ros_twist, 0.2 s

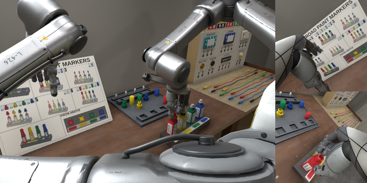R 462 -139 129, -1 0 -100, 40 -92 -1, 34, tips 15 26 134, 25 76 135, 7 76 135, -11 43 71. L 635 229 274, 0 0 -100, -100 0 0, 104, tips 9 10 133, 25 -112 135, 7 -113 135, -11 -113 131. Base. Camera 41 371 530, 70 -56 -44, -61 -79 3

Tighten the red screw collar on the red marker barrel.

right_twist: {linear: {x: 0.000, y: 0.003, z: -0.003}, angular: {x: 0.02, y: 0.00, z: 1.98}}
right_gripper: {position: 0.034}
right_thumb: {thumb_x: 0.000, thumb_y: 0.000, thumb_z: 0.000}
right_index: {index_x: 0.000, index_y: 0.000, index_z: 0.000}
right_middle: {middle_x: 0.000, middle_y: 0.000, middle_z: 0.000}
right_ring: {ring_x: 0.000, ring_y: 0.000, ring_z: 0.000}
left_twist: {linear: {x: 0.000, y: 0.000, z: 0.000}, angular: {x: 0.00, y: 0.00, z: 0.00}}
left_gripper: {position: 0.104}
left_thumb: {thumb_x: 0.000, thumb_y: 0.000, thumb_z: 0.000}
left_index: {index_x: 0.000, index_y: 0.000, index_z: 0.000}
left_middle: {middle_x: 0.000, middle_y: 0.000, middle_z: 0.000}
left_ring: {ring_x: 0.000, ring_y: 0.000, ring_z: 0.000}
cmd_vel: {linear: {x: 0.000, y: 0.000}, angular: {z: 0.00}}
